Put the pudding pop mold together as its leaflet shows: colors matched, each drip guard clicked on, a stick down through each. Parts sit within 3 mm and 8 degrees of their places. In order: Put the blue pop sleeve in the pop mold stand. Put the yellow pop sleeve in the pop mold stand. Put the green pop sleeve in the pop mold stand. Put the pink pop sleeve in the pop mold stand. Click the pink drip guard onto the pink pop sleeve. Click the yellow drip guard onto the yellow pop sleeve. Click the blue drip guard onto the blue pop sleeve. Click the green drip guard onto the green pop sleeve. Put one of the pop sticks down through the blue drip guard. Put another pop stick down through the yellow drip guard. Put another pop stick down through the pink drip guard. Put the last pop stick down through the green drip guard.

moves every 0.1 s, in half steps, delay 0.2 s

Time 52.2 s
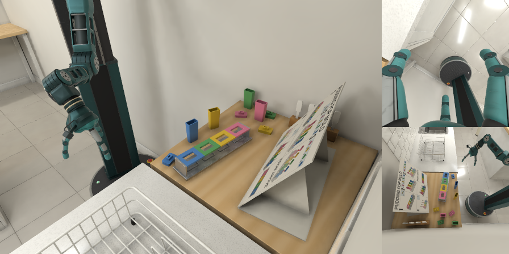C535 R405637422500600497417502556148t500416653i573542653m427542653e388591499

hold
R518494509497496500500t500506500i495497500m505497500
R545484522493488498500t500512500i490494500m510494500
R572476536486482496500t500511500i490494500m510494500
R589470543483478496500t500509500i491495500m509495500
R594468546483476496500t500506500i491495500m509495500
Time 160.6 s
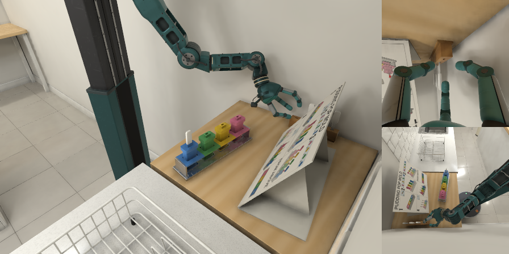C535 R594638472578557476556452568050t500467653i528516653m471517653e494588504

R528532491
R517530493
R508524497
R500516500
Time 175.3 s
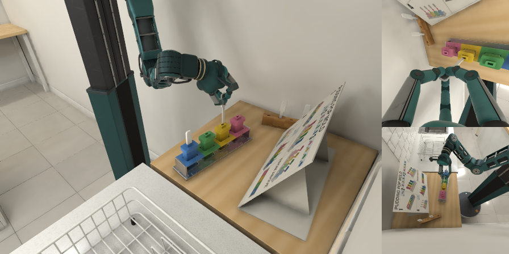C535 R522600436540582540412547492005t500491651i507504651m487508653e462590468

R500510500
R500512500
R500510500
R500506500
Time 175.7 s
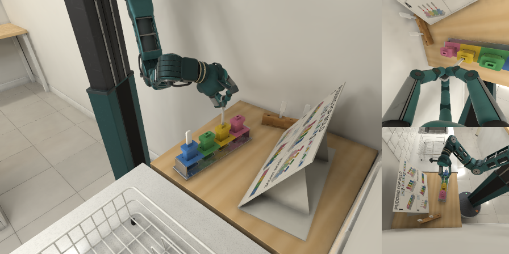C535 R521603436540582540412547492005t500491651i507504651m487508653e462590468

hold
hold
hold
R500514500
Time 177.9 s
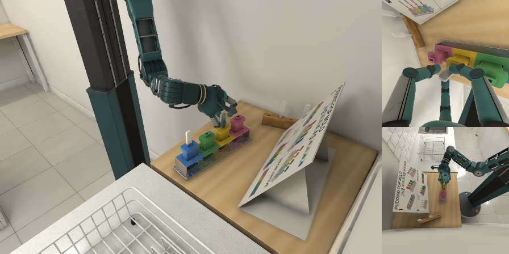C535 R521619436540582540412547492027t500477653i519511652m481511652e461593472

R500484500
R500458500
R514444507502500503500t500499500i501500500
R540448519506500505500
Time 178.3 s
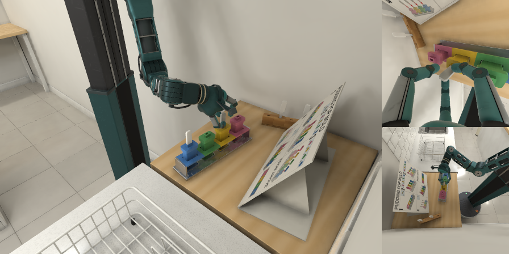C535 R522618436540582540412547492029t500477652i520512652m480511653e461593472

R569468533510500508500
R589494541511500509500
R598514547513500508500
R600518548513500508500
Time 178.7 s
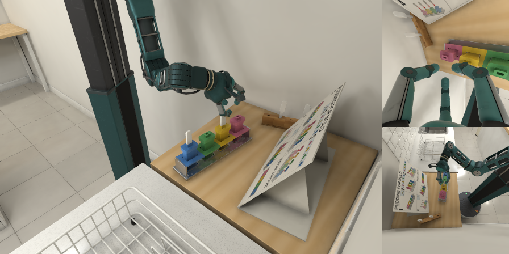C535 R531608441537582544410544494030t500476652i521512652m480511653e468590470

R599520549511500509500
R599518549511502509500
R599520549513502508500
R600520548513502508500
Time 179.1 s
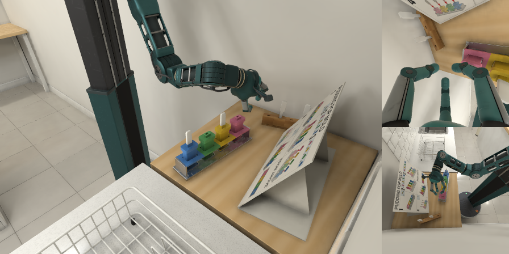C535 R549612449531580551408538497030t500476652i521512652m480511653e476588471

R598520547510502508500
R594518545510502508500
R579516538509500506500
R561512529506500505500
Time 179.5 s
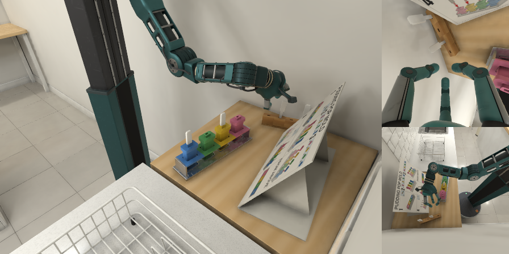C535 R571616461526577558405531501030t500476652i521512652m480511653e492579471

R538508517
R517502508500502500500
hold
hold
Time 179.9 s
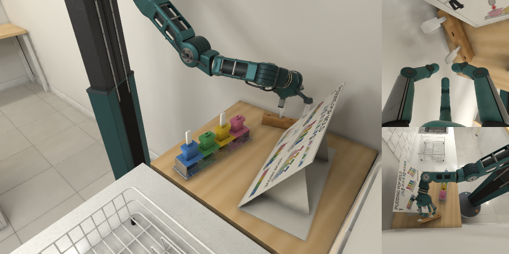C535 R582618466523575562404527502030t500476652i521512652m480511653e500572470

hold
R503522501
R503542501499500503500
R503548501
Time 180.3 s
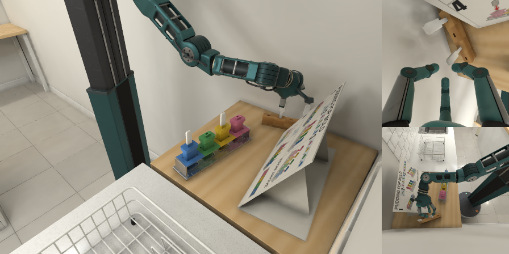C535 R582618466523575561404528502030t500476652i521512652m480511653e499573471

R502538499
R500530500
R500522500
R500512500
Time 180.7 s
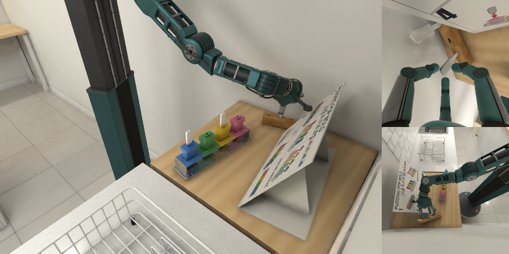C535 R583627467522576561404527502030t500476652i521512652m480511653e502569469

hold
hold
Rt500502500i498499500m503498500
Rt500504500i496498500m505497500
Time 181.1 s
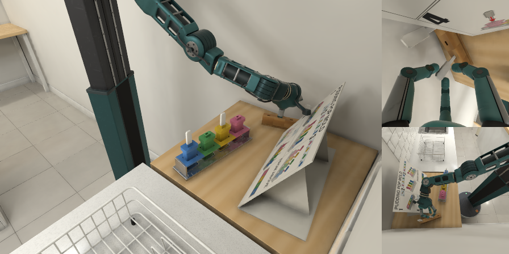C535 R583629466522576561404527502030t500476652i521512652m480511653e503567468

Rt500504500
Rt500504500i496498500
Rt500501499i498499499m503498498
Rt500504498i495497497m508496496
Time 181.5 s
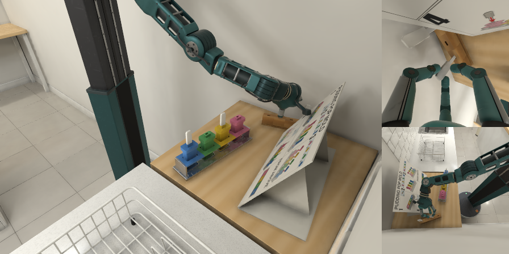C535 R583629466522576561404527502022t500480653i516509652m483510653e503567468

Rt500507496i492495495m511493494
Rt500508497i492495496
Rt500508497m511494495
hold
hold
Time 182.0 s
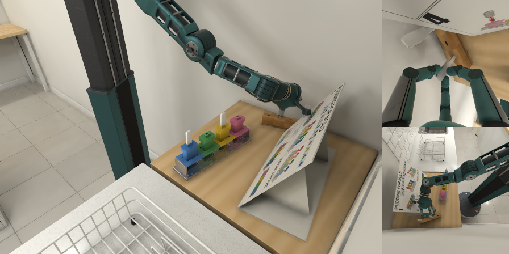C535 R583629467522576561404527502014t500481652i508505648m485509652e503567468

hold
hold
hold
R502500499
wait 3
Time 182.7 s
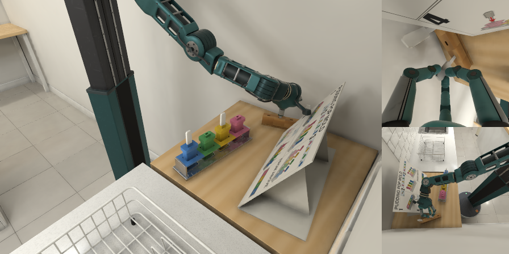C535 R583629466522576561404527502013t500481652i507504647m485509652e503567468

R502480499
R500458500
R498442501
R496440501498496494500
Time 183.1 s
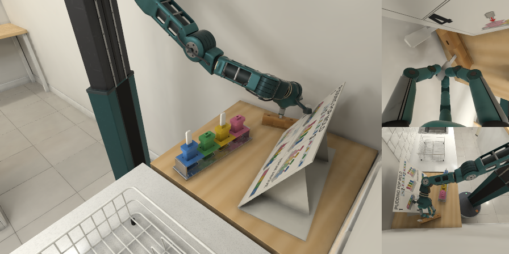C535 R583625466523576561404527502013t500481652i507504647m485509652e502570469

R493448500483482475500
R487460499468466456500
R482470498458456446500
R475474495457450447500
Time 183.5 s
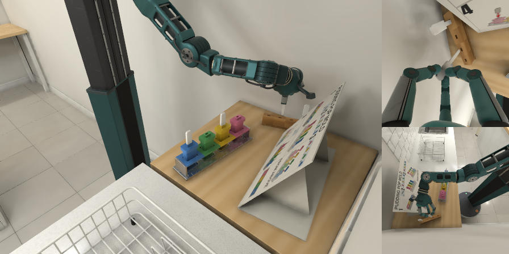C535 R582616466526578557407537492013t500481652i507504647m485509652e499574471

R469478494453448452500
R469480494451446456500
R471482493450444462500
R470482491449442467500
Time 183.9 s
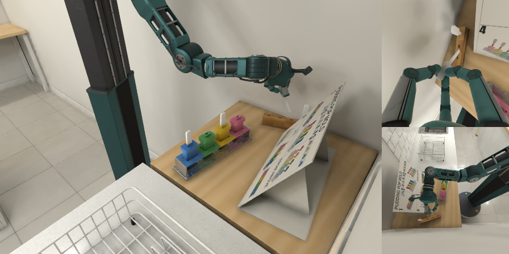C535 R576610464540583539441556442013t500481652i507504647m485509652e492580473

R468482493446442471500
R467482494445444472500
R464484493441458467500
R464484493436474459500
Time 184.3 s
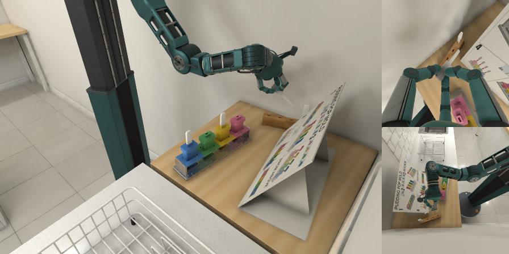C535 R570606462547585524483535408013t500481652i507504647m485509652e491581473

R463486496434482456500
R464484498430480458500
R469486497428478465500
R472490495423478472500
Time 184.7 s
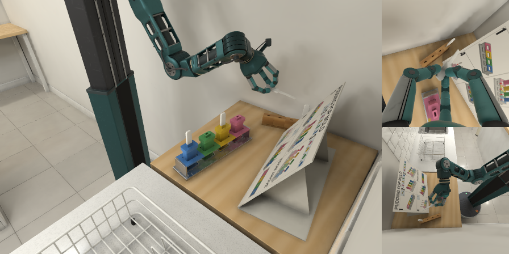C535 R563603460569572495503490401013t500481652i507504647m485509652e480591482

R477494494422476481500
R478494496422472488500
R481494496420470496500m509493495
R481494496420470503500
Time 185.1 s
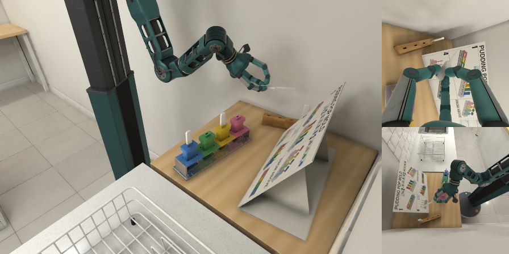C535 R558601459582552474514439422013t500481652i507504647m485509652e470597492

R482496495421468512500
R482500495424468520500m509493495
R482500495427468528500m509493495
R482500495430470536500m509493495
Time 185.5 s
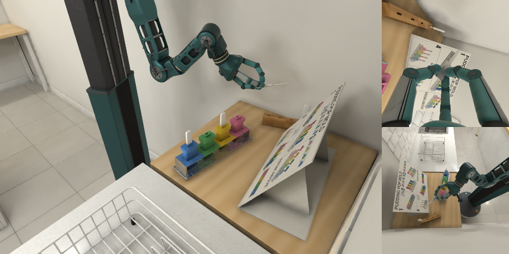C535 R555599458585541468533410471013t500481652i507504647m485509652e466599498

R482498495432470542500m509493495
R482498495434470545500m509493495
R481498494437472550500m509493495
R481498494439472553500t500508496m509493495
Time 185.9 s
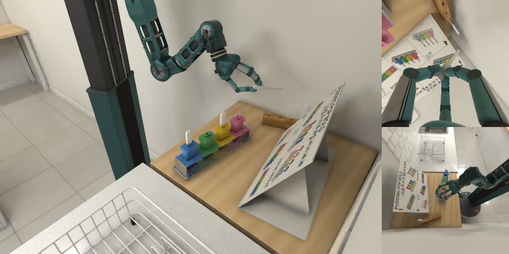C535 R551599457581548465557422524013t500481652i507504647m485509652e467599501

R477498491446472559500m509493495
R473498492452472564500m509493495
R466498489460472569500t500508497m509493495
R462498487469468572500m509493495
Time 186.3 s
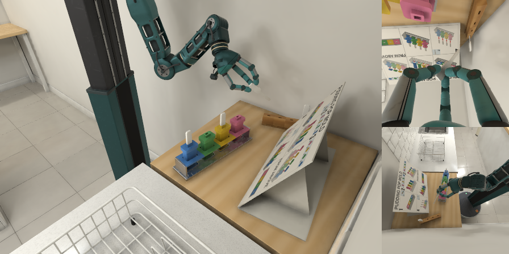C535 R546599455568561460571459558013t500481652i507504647m485509652e469599502

R458498485475464570500m509493495
R459498486477462562500m509493495
R464500490475462546500m509493495
R474500494476466529500m509493495
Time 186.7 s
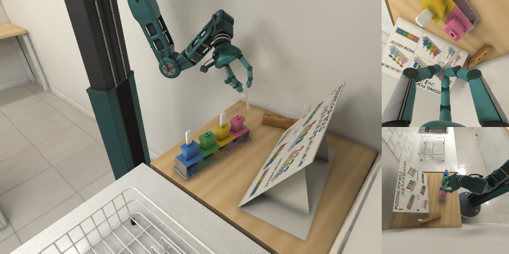C535 R537599452541581458558512580013t500481652i507504647m485509652e474597503

R483500497483478514500m509493495
R494500499m509493495
Rm508493495
Rm508493495
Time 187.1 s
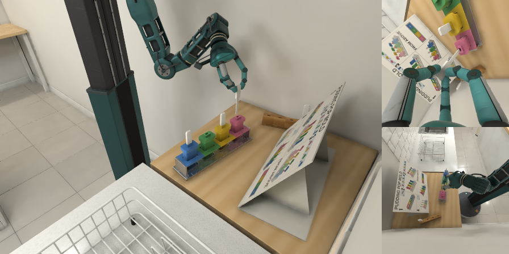C535 R533599451537581455542529586013t500481652i507504647m485509652e469599504

Rm508493495
Rm508493495
R501502502m508493495
R506504501500502500500m508493495
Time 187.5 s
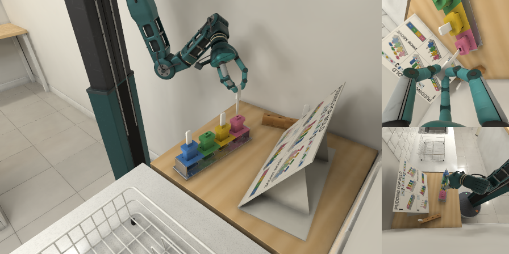C535 R533600451537581455542529586013t500481652i507504647m485509652e469599504

R510508500499504503500m508493495
R510508500m508493495
R507510500m508493496
R502510499m508493496
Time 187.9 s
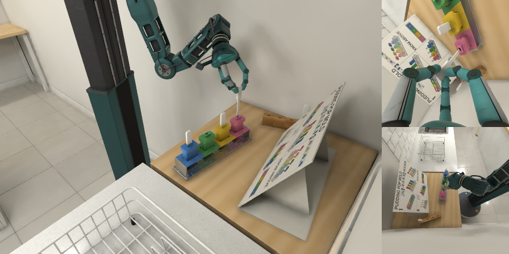C535 R534601451535581454543530585013t500481652i507504647m485509652e470599504

R498512501m508492496
R498514501m509492495
R500512500m509492495
Rm509492495
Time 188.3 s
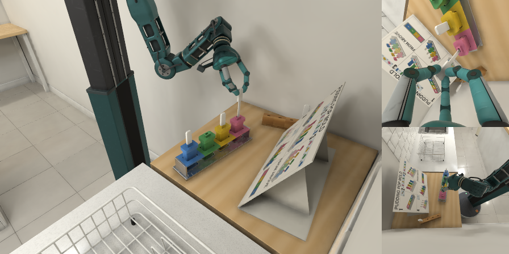C535 R535603451535581454543530585013t500481652i507504647m485509652e469599504

Rm509492495
R500500500m508492495
Rm508492495
Rm508492495
Rm508492495
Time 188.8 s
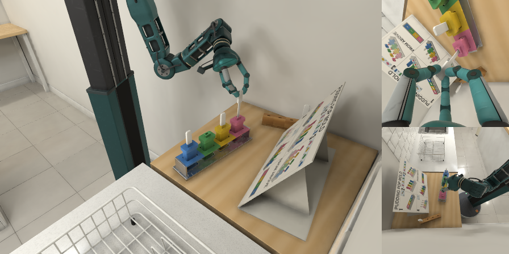C535 R535604451535581454543530585013t500481652i507504647m485509652e469599504

Rm508492495
R498500501m508492495
Rm508492495
Rm508492495
Rm508492495
R500502500m508492495
R500516500m508492495
R500530500m508492495
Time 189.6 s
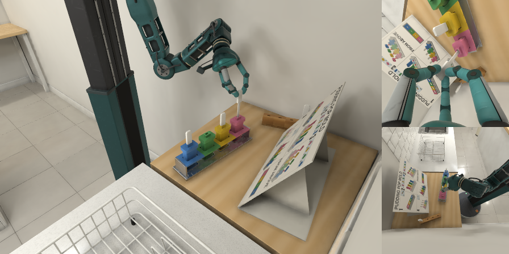C535 R535604451535581454543530585013t500481652i507504647m485509652e468599505

R500542500m508492495
R500548500m508492495
R500548500m508492495
R500540500m508492495
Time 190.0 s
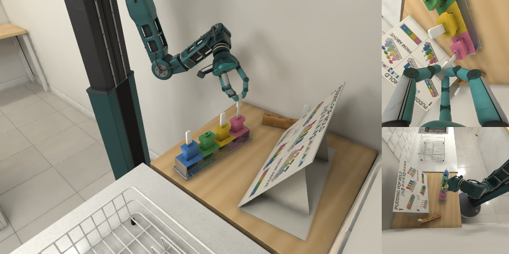C535 R535611451535581454543530585013t500481652i507504647m485509652e464600505

R500532500m508492495
R500522500m508492495
R500512500m508492495
Rm508492495
